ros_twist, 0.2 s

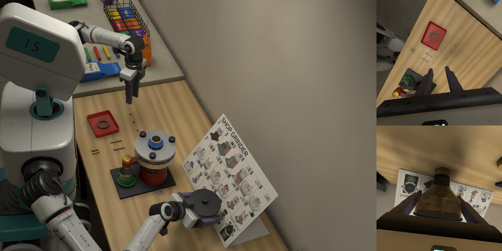R 602 -155 79, 78 34 -53, -40 92 0, 113. L 378 318 227, 0 0 -100, 61 79 0, 40. Base. Camera 171 -1042 1434, 23 68 -70, 97 -21 12

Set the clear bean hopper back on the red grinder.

right_twist: {linear: {x: -0.011, y: 0.022, z: 0.145}, angular: {x: 0.01, y: 0.01, z: 0.09}}
right_gripper: {position: 0.104}
left_twist: {linear: {x: 0.000, y: 0.000, z: 0.000}, angular: {x: 0.00, y: 0.00, z: 0.00}}
left_gripper: {position: 0.040}
cmd_vel: {linear: {x: 0.000, y: 0.000}, angular: {z: 0.00}}
